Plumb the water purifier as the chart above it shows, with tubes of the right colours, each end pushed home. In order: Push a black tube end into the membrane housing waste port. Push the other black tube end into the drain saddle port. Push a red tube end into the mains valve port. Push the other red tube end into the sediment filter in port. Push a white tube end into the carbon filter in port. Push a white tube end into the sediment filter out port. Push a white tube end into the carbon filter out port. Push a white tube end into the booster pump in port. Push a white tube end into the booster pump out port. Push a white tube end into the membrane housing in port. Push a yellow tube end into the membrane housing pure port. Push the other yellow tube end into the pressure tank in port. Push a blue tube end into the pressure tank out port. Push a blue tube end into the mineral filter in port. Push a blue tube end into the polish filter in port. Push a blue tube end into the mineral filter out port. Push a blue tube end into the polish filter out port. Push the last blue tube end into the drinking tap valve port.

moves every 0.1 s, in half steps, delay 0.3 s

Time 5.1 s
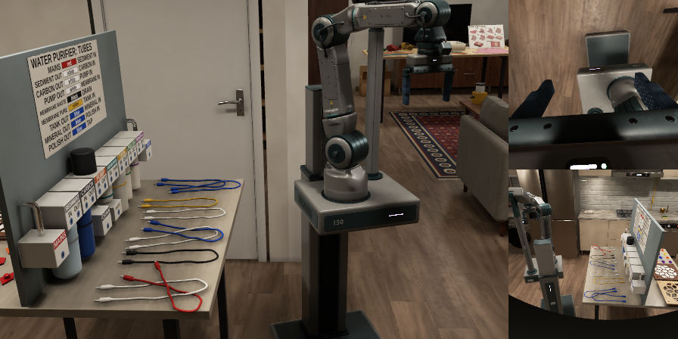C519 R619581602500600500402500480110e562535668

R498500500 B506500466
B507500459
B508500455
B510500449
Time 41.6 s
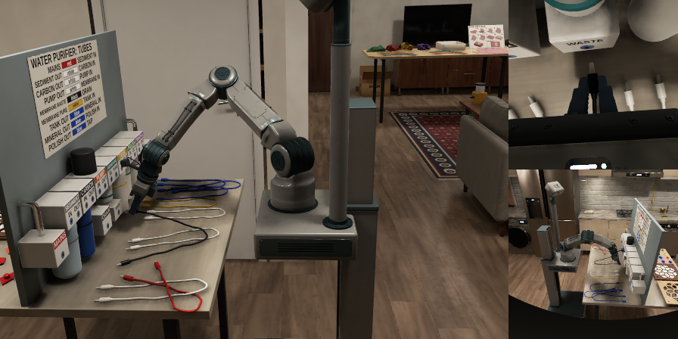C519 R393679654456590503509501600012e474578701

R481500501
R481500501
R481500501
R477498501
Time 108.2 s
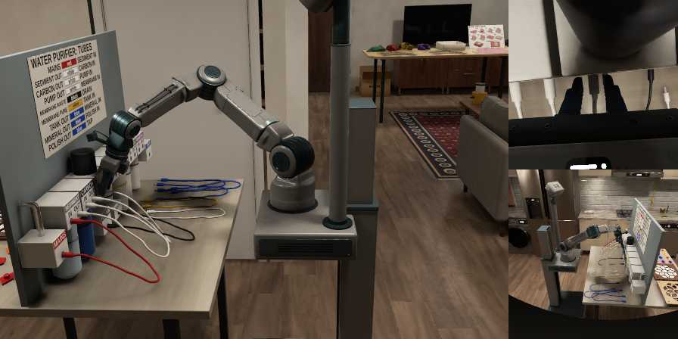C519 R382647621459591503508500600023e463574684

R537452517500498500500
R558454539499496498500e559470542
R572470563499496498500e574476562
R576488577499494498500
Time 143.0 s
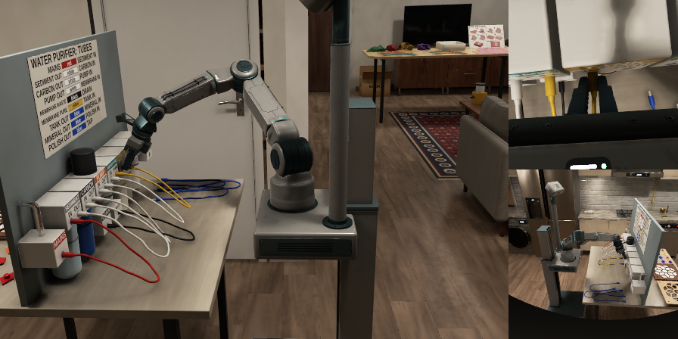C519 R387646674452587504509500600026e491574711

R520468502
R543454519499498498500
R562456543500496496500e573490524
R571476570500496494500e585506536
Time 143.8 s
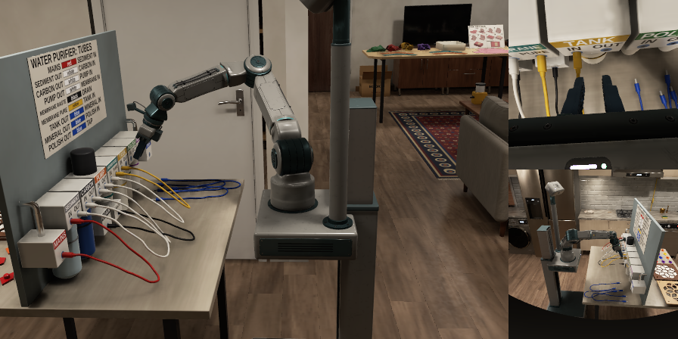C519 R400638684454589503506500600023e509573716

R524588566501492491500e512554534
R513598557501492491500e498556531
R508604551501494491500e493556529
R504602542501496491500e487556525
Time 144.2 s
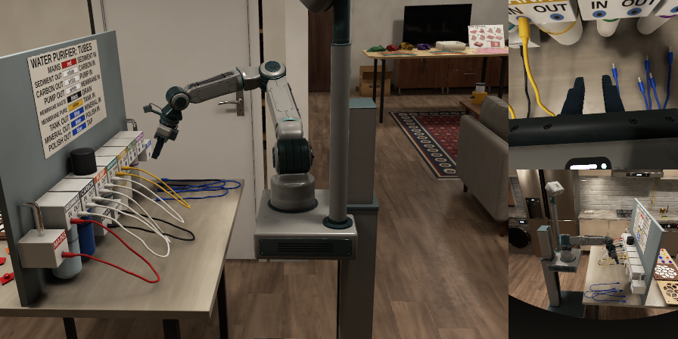C519 R409648700459591501502500600023e517582724

R500596530500496494500
R497584519500496496500
R496570510
R494548502
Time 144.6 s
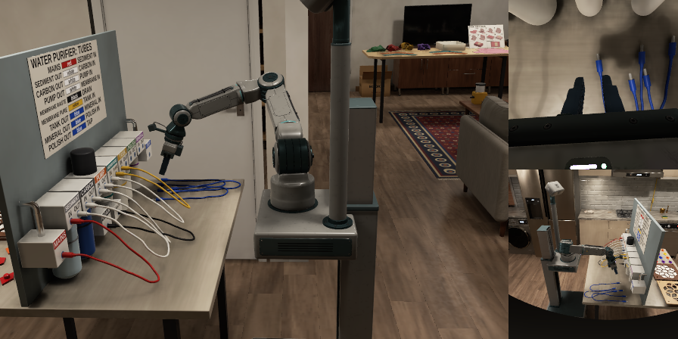C519 R411666709464593499498500600023e516591728

R497522499
Re499508503
hold
hold
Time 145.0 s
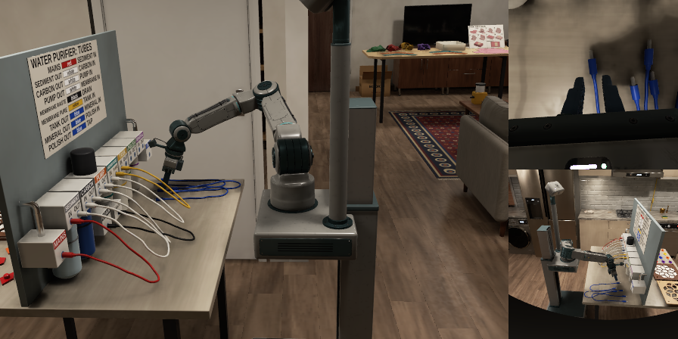C519 R410681712466594498496500600023e512598730

R492520501502496499500
R483538501502494499500
R478548499499494498500
R480544498500494500500
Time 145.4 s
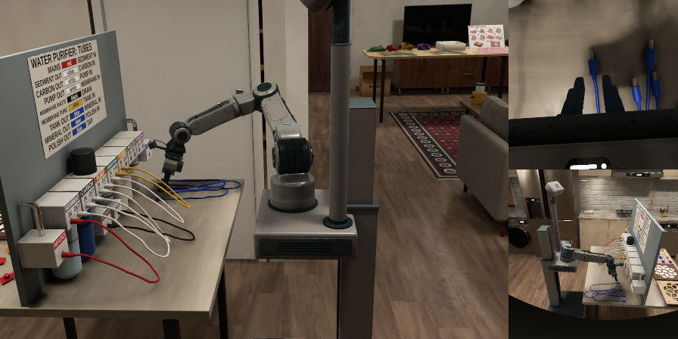C519 R410681711466594498496500600023e511599731

R487536499e482530503
R491526499
R496514500
hold
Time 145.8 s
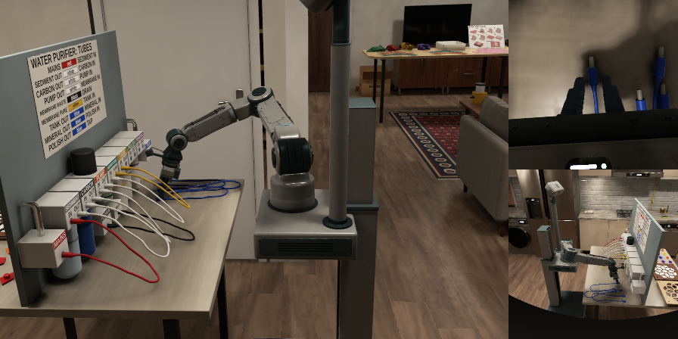C519 R406689711466594497491500600023e507604731

hold
R500502500500500500477
hold
hold
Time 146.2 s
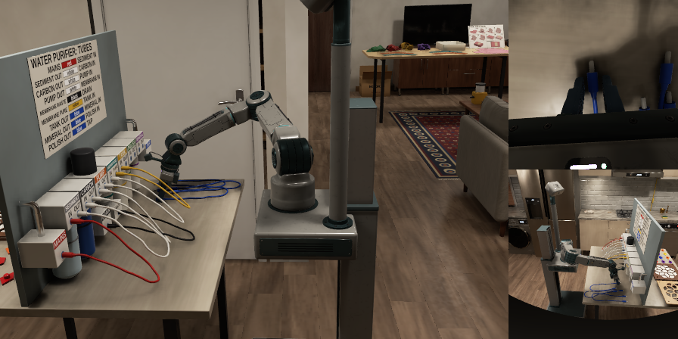C519 R405692711466594497491500600023e505606731

hold
R506490500
R518468501
R539444499
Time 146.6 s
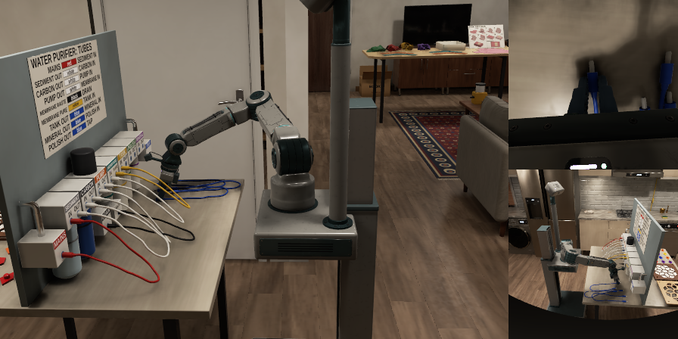C519 R405692711466594497491500600012e505606731

R559430497500504500500e564448497
R568424487499506498500e570442492
R563418474499508498500e563436484
R540414457500508500500e540434477
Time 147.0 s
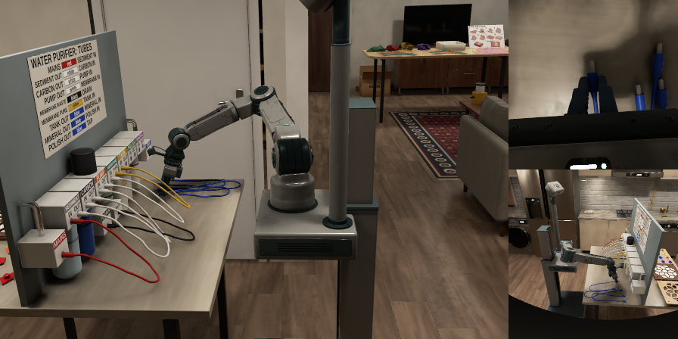C519 R412683711466594498492499600012e513599731

R511414439500510500500e510436472
R486416430499510498500
R468420424499510498500
R456424427498510501500
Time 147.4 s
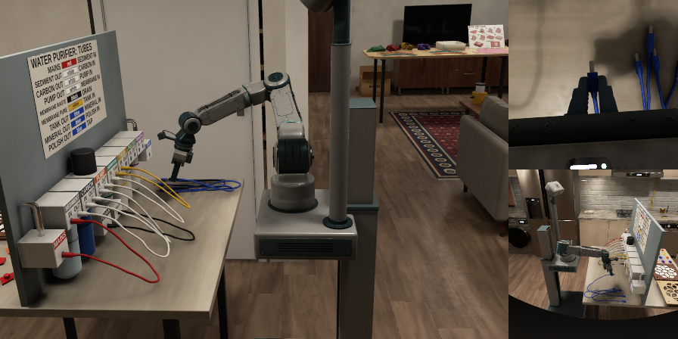C519 R421667704466594500498499600012e522586727

R446430429498510501500e442462466
R436446447498508501500e434480472
R425468471500506500500e428498478
R426488494e434512487
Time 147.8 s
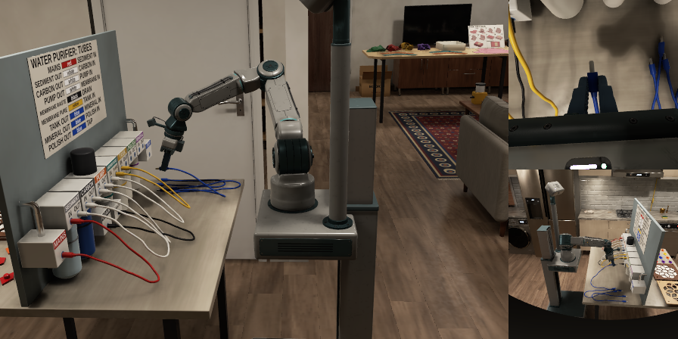C519 R414653691466594502504500600012e515577721

R438498502
R458500504
R481498501
hold
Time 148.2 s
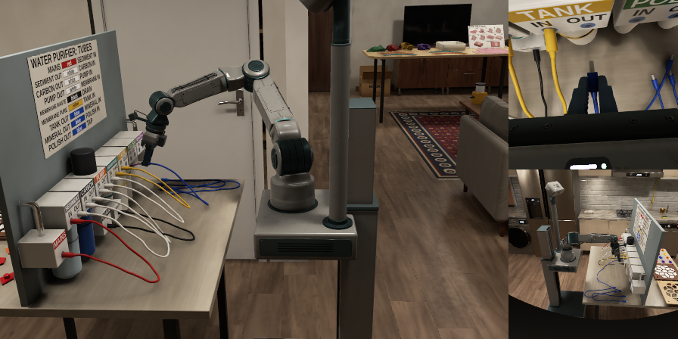C519 R400647686467594503508500600012e502576716

hold
hold
R489500500
R480500500499502498500
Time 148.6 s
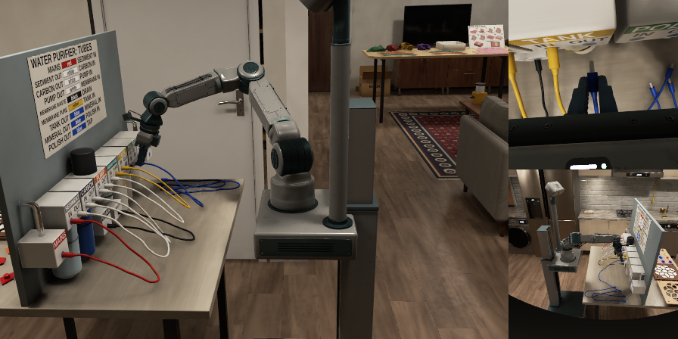C519 R396647686466594503508500600012e497577715

R476500499
R479500502
R484500503
R484500503
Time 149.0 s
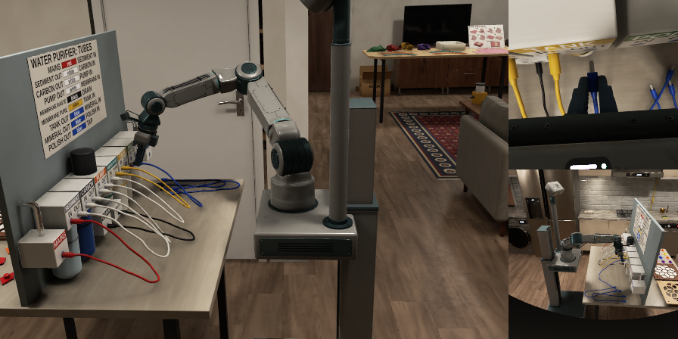C519 R394647686467594503509500600012e495577715

R481500501
R478500500e480512498
R475502502e480516500
R473502503
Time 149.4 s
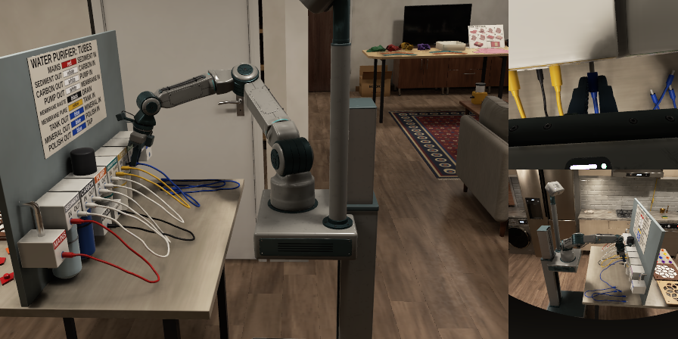C519 R390647686467594503509500600012e491579714

hold
R484502503
hold
hold
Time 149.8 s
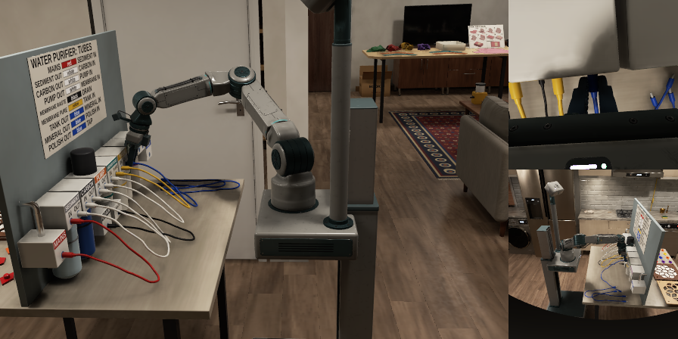C519 R387647687468595503509500600012e488581713

R496502502
R503502501
R504502500
hold
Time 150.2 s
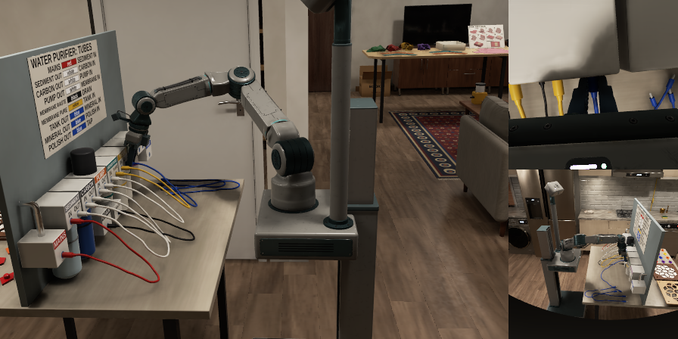C519 R387647687468595503509500600012e488580713

hold
R504502498499500498514
R504502498499500498511
R502500499
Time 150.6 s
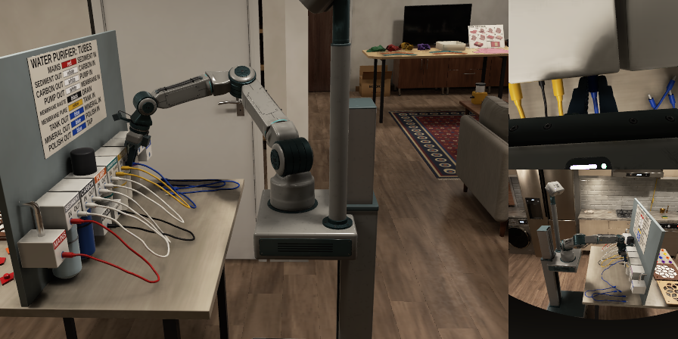C519 R387647687466594503509500600012e489580713

hold
R502494499
R512474503
R524452511501502502500
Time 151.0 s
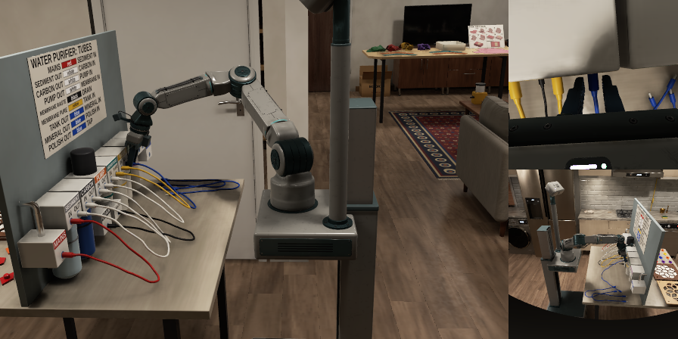C519 R388647687467594503509500600023e489580714

R547448539501508502500e559474510
R565462566500514500500e575480518
R569488590500520500500e582488524
R563512597500522500500e574496521
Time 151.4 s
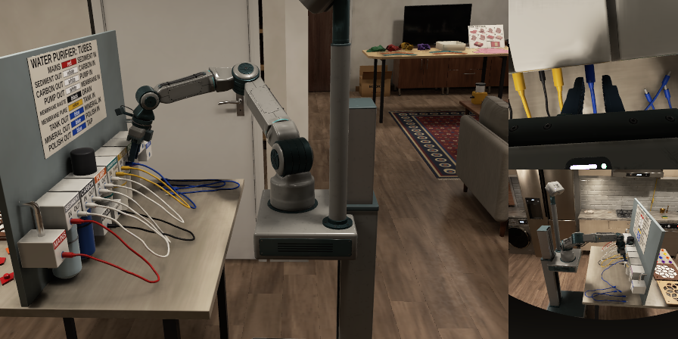C519 R391641688466594504510500600023e492577713

R551540596500526500500e555508522
R538562595500528500500e537518521
R524578588500528500500e517526521
R515588581500528500500e504532520
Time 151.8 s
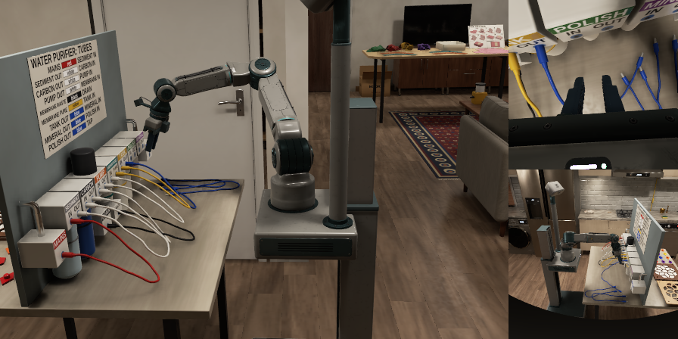C519 R404640706467594508523500597023e508574717

R510592576500528500500e493536520
R509594572500526500500e490540522
R506594560500522500500e485544521
R502592545501518502500e479544517
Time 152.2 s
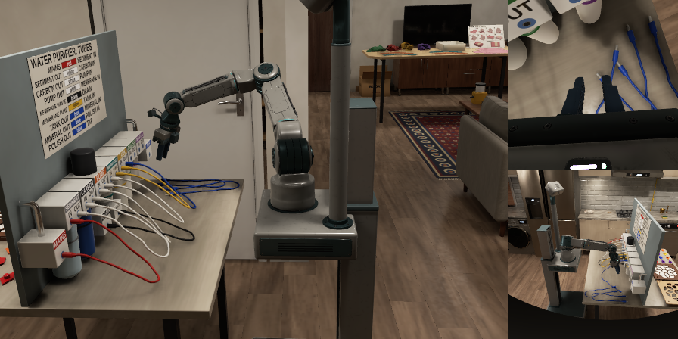C519 R409658725470594515544500590023e512581723

R496580528503512501500e479538513
R495562513503508501500e480530509
R495534504
R498512501
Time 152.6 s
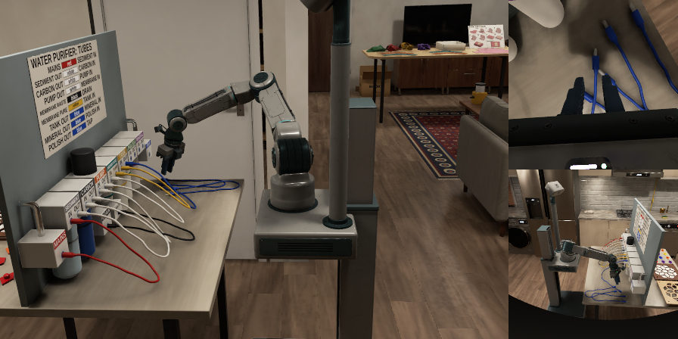C519 R409676734471594519555500583023e508590726

hold
hold
hold
R493520503
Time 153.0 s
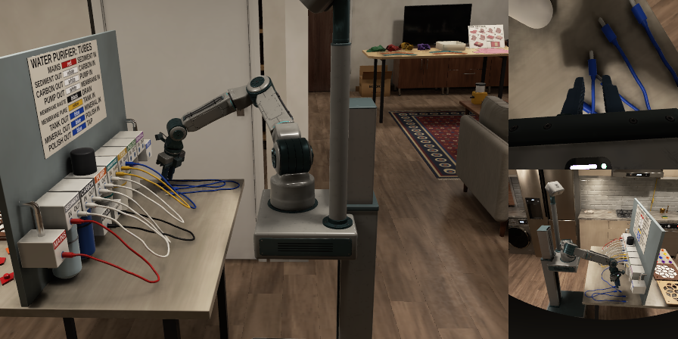C519 R409681735471594520557500582023e507592727

R486538508499498498500
R482548510
R485542511
R490534507e485530506
R493526505
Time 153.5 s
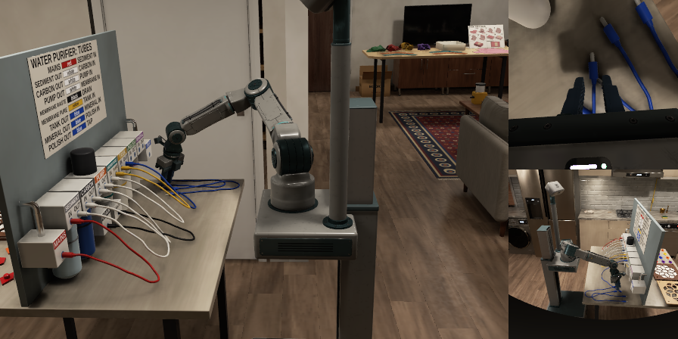C519 R407687736472594519556500583023e503596728

R497514503
R499504503
hold
hold
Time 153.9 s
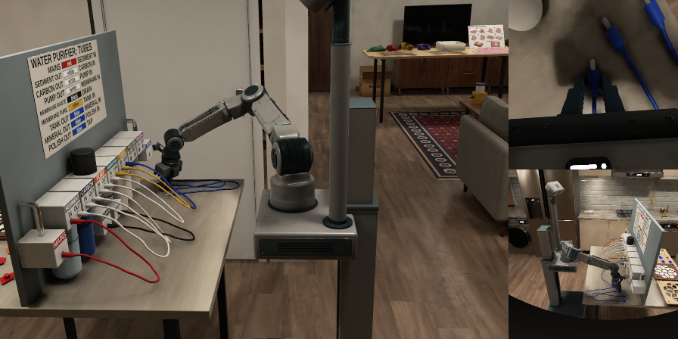C519 R405692737472594519556500583023e501601729

R500500500500500500476
hold
hold
hold
R501486497
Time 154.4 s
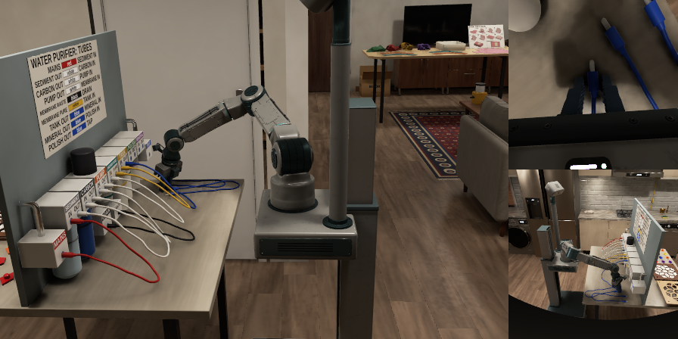C519 R405693737472594519556500583013e501601729

R504462494500498500500
R506432489501490502500
R506412484501478502500e537460495
R502404480502466504500e542466497
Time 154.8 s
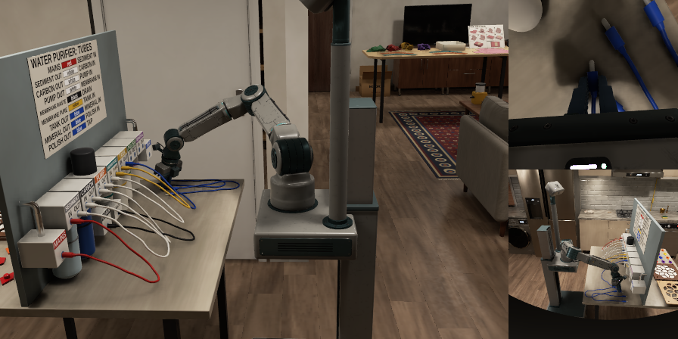C519 R405689737472594519556500583012e502598728

R500408480502462504500e540474498
R499412477502460506500e539478499
R496414476502460506500e532484499
R494414476500464504500e523488499
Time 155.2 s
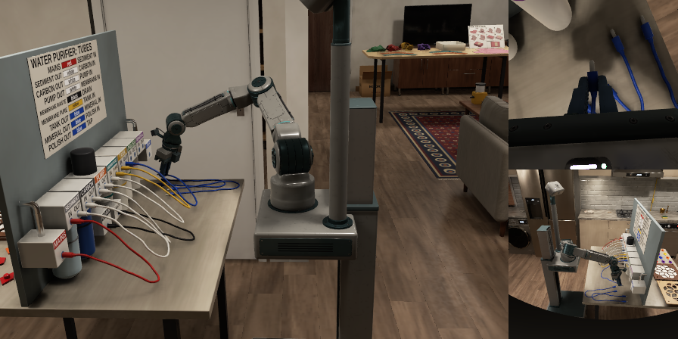C519 R406671733466593514538500592012e510591727

R491414478499468503500e514488496
R481426482499476503500e498490494
R471450488e480494493
R472476495e474500496
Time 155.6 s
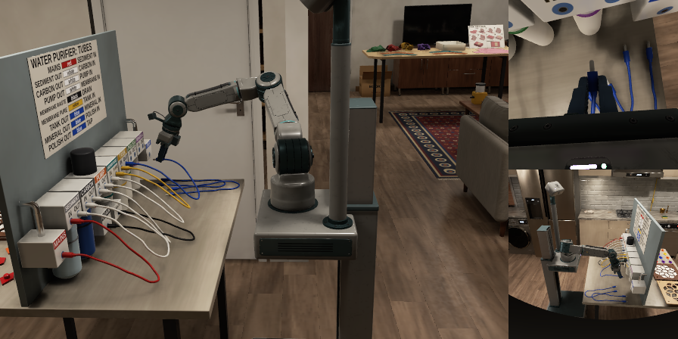C519 R405654729461592505514500599012e515588727

R482492499
hold
hold
hold
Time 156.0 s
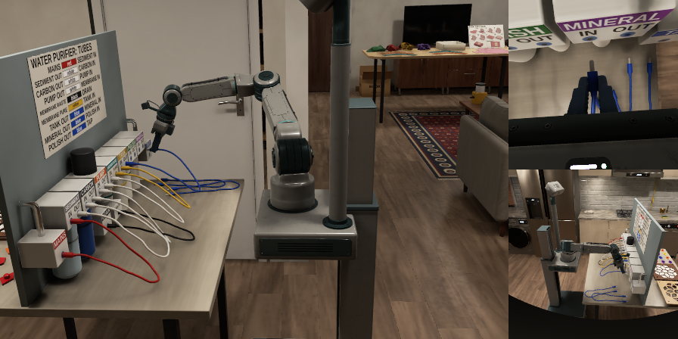C519 R400647727460592503508500600012e512587726

hold
hold
hold
hold
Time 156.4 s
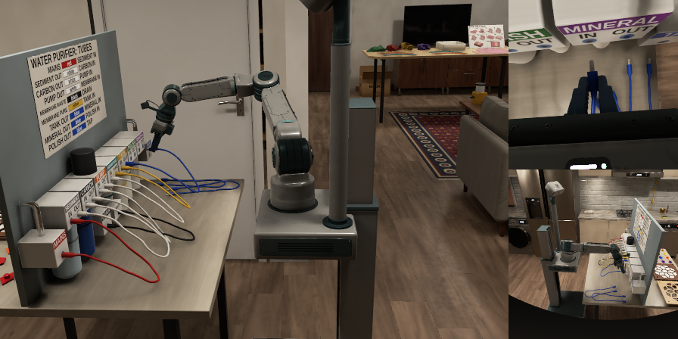C519 R400647727460592503509500600012e511587726

R487500499500500506500
R474498500502500510500
R472500501
R478500500
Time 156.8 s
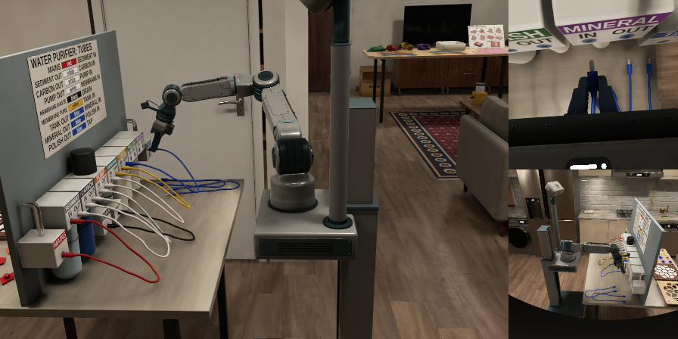C519 R399647727459591503509500600012e511587726

R483500501
R484498503
R481498501
R479500502
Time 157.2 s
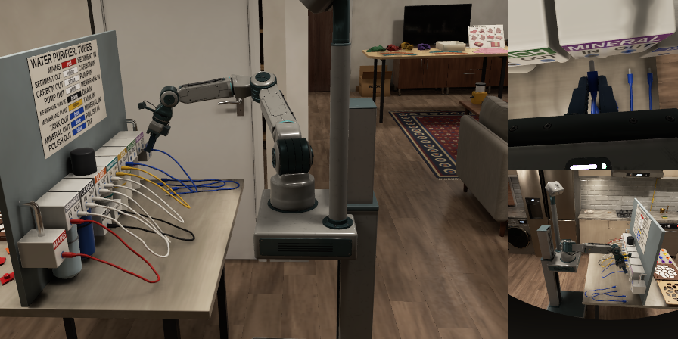C519 R394647728456590504509500600012e508588726

R475498502
R474500500e480514500
R478500500e487512501
R483500501500500504500
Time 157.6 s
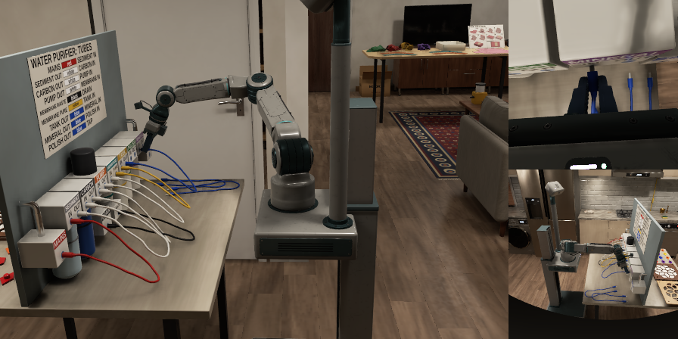C519 R391647728457590504509500600012e504589725

R487500499
hold
hold
R497498499
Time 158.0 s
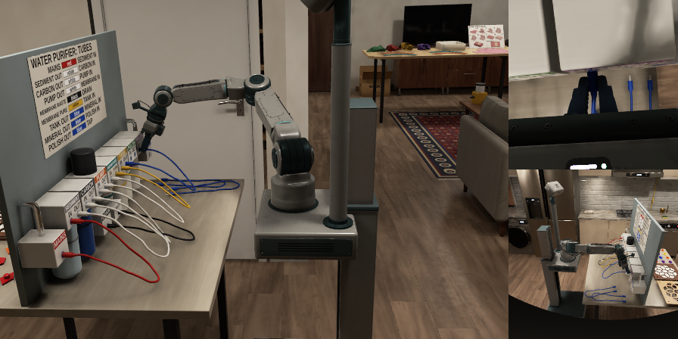C519 R390647728457590504508500600012e503590725

R504498498
hold
R504498498
hold
hold
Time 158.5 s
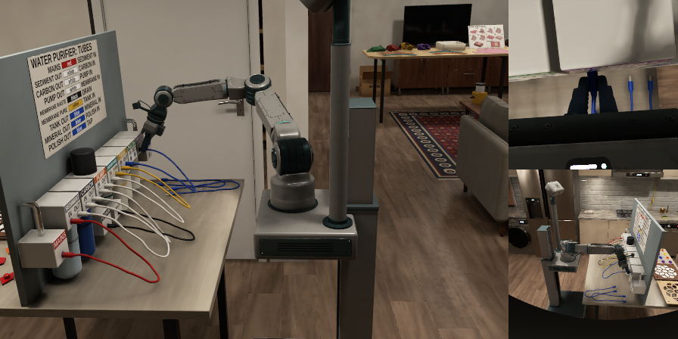C519 R390647728456590504509500600012e504590725

R503498497500500500515
R503498497500500500511
hold
hold
R507490501
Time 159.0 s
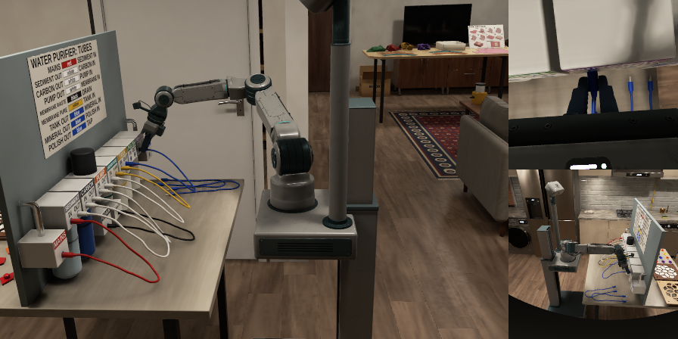C519 R390647728455589504509500600026e504590725

R518470501
R539456510500498500500
R563456526501494497500e557486506
R581470544500490496500
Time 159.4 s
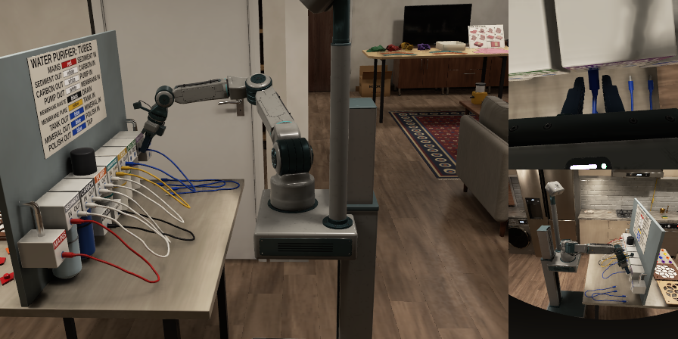C519 R391646728455589504509500600023e506588725

R587486557500488496500
R584510556498486496500
R578536552500484494500e563538521
R564564543500482494500
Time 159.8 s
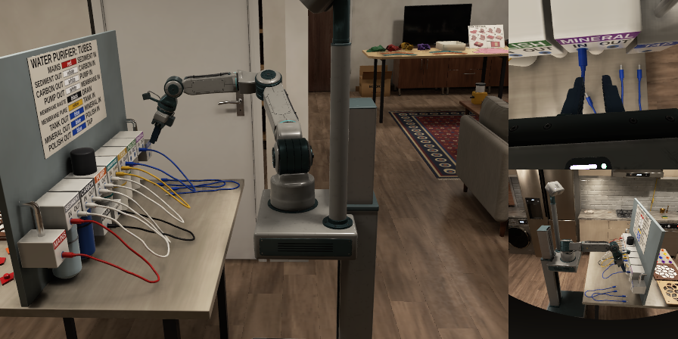C519 R404638734457590502504499600023e519587727

R542586528500482494500
R524598510500482494500
R513604495501484493500e501550517
R508602477502484495500e495548515
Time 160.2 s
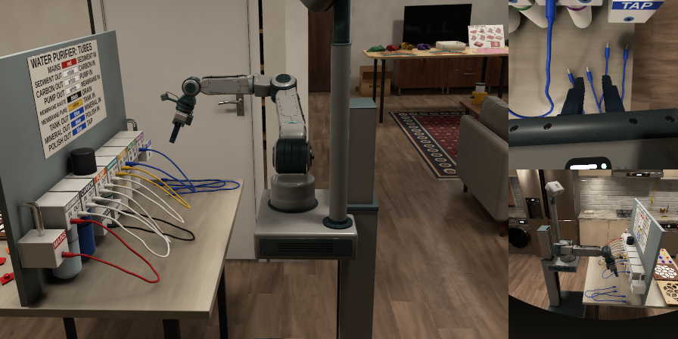C519 R418647744460591497493500600023e529595731

R502596458502486495500e494540511
R499580442502486495500e490526507
R495562431500488496500e486514504
R494544433501492497500e487506501
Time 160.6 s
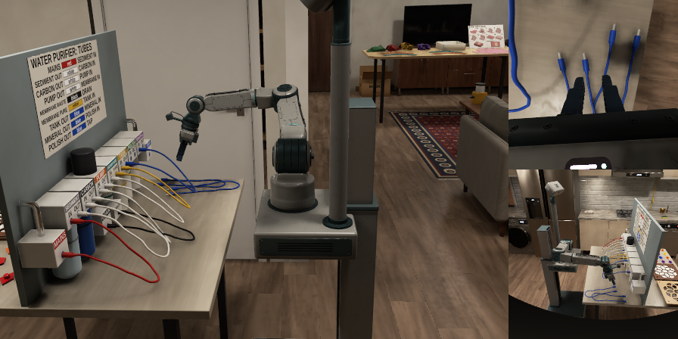C519 R421667742464593493481500598023e529604734

R494530444
R497520462500498500500
R499508481
hold
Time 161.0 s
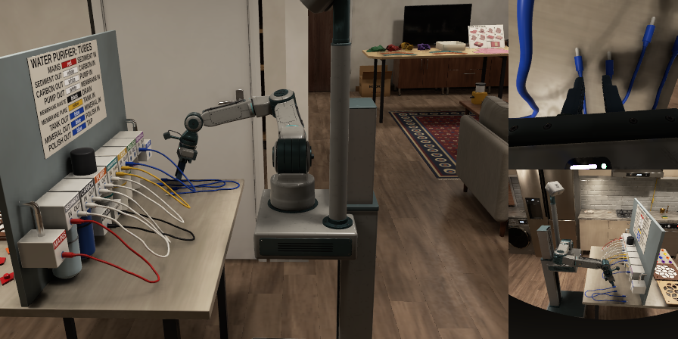C519 R420679728467594492474499597023e526606734

hold
hold
R492520497500498500500
R485538495499494498500
